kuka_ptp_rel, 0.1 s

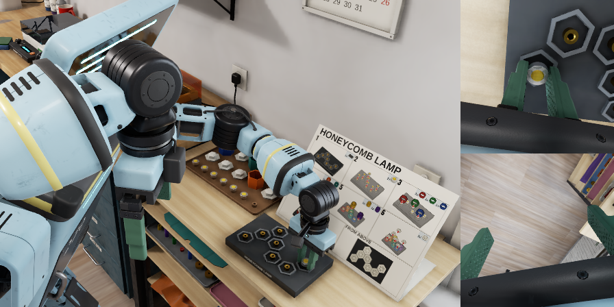R joints 11 140 53 98 -36 105 -134, 350 -254 499, 0 0 -100, 0 100 0, 110. L joints 107 20 -96 64 88 -81 94, 614 152 45, -1 0 -100, -76 65 1, 22. Torso joints 432. Base. Camera 509 -712 927, -10 83 -55, 99 15 4

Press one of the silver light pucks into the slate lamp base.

R: PTP_REL {A1 -0.07, A2 0.04, A3 -0.01, A4 -0.04, A5 -0.02, A6 -0.03, A7 -0.02}
L: PTP_REL {A1 -0.04, A2 -0.05, A3 0.00, A4 -0.14, A5 0.02, A6 0.02, A7 -0.09}
L: GRIP(0.0)
